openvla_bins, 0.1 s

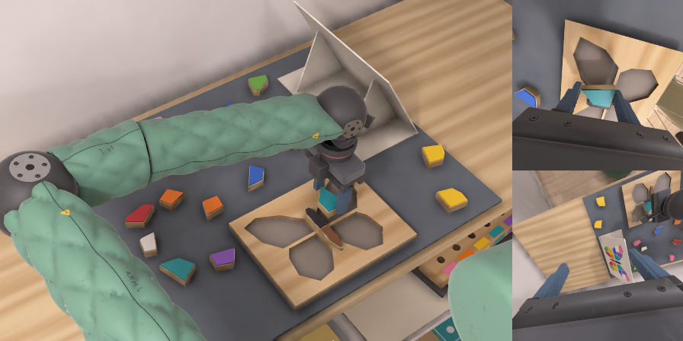R 353 -321 1169, 0 67 75, -89 35 -31, 110. L 136 45 1335, 1 66 75, 56 62 -55, 58. Camera 1092, 0 -66 -75

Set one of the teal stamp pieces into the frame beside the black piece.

128 128 128 128 128 128 255 129 128 129 128 128 128 125
